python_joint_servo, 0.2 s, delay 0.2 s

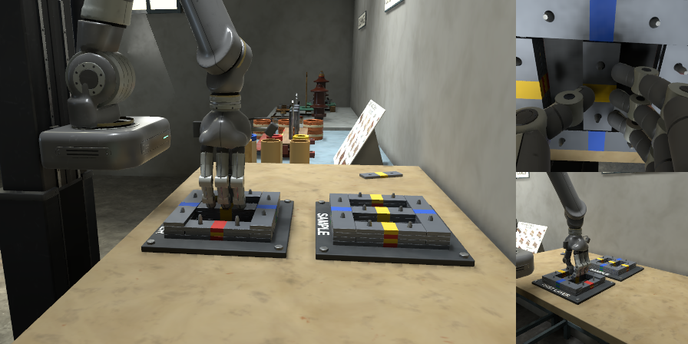R joints -1 9 -21 144 -1 32 56, 355 -101 65, 0 0 -100, 1 -100 0, 16, tips 0 -20 176, 30 19 178, 0 19 178, -30 19 178. Torso joints 771. Base. Camera 529 -980 334, -12 96 -24, 99 12 -1
arm.servo_j([-0.026, 0.161, -0.368, 2.515, -0.018, 0.556, 0.976])
arm.gripper.move(0.016)
arm.move_thumb(0.000, -0.020, 0.176)
arm.move_index(0.030, 0.019, 0.178)
arm.move_middle(0.000, 0.019, 0.178)
arm.move_ring(-0.030, 0.019, 0.178)
torso.move(0.771)
base.move(0.000, 0.000, 0.000)

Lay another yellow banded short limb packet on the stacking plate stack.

arm.servo_j([-0.044, 0.109, -0.377, 2.511, -0.072, 0.612, 1.000])
arm.gripper.move(0.021)
arm.move_thumb(0.000, -0.023, 0.176)
arm.move_index(0.030, 0.021, 0.178)
arm.move_middle(0.000, 0.021, 0.178)
arm.move_ring(-0.030, 0.021, 0.178)
base.move(0.000, 0.000, 0.001)
